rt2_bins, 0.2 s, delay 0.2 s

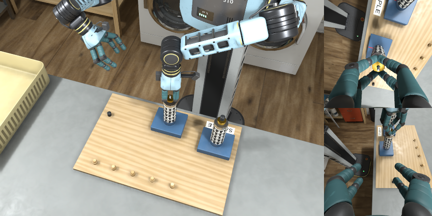R 422 -259 249, -10 65 -75, 99 15 0, 71, tips 19 -44 131, 19 44 131, -19 44 131, -19 -44 131. L 448 -29 181, -1 0 -100, 92 40 0, 0, tips 19 5 130, 19 -7 130, -19 -6 130, -19 8 130. Camera 1116 266 1111, -53 -26 -81, -44 90 0

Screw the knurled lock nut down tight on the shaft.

0 128 128 128 128 128 128 91 128 128 128 128 128 128 128 128 128 128 128 128 128 128 128 129 128 46 255 128 128 128 128 128 128 128 128 128 128 128 128
